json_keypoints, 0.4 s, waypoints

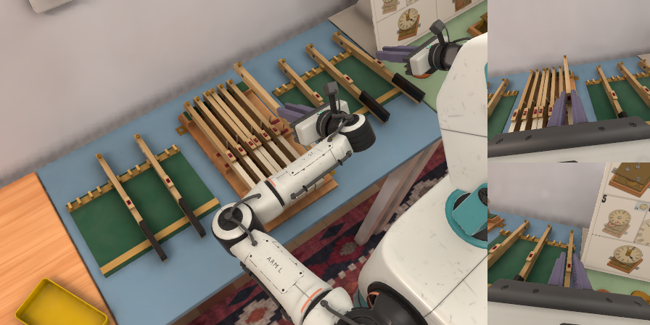R 542 -445 952, 82 1 -57, 2 -100 0, 17. L 544 -72 991, 82 -6 -57, -7 -100 1, 13. Base. Camera 72 448 1870, 41 -33 -85, -63 -78 0
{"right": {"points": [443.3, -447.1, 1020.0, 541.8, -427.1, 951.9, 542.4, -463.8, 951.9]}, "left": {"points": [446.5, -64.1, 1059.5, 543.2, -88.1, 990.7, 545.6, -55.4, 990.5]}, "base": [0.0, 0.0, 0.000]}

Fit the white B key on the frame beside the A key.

{"right": {"points": [443.5, -447.6, 1013.7, 542.0, -427.9, 945.5, 542.5, -464.6, 945.6]}, "left": {"points": [446.4, -64.4, 1056.4, 543.7, -82.4, 987.7, 545.2, -62.4, 987.5]}, "base": [-0.2, -0.1, 0.000]}
